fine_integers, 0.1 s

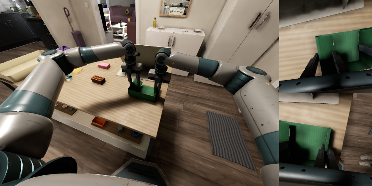R 601 -16 28, 0 0 -100, -18 -98 0, 8. L 632 143 45, -2 -12 -99, -18 -98 12, 50. Base. Camera 134 16 497, 68 13 -72, 19 -98 0
60065,-1601,2848,31276,-2907,7,841,63157,14293,4494,30059,-2763,-137,4959,0,0,0

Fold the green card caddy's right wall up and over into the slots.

60055,-1611,2353,31275,-2887,-36,425,63290,14973,2774,30744,-2842,-52,3719,-1,11,1
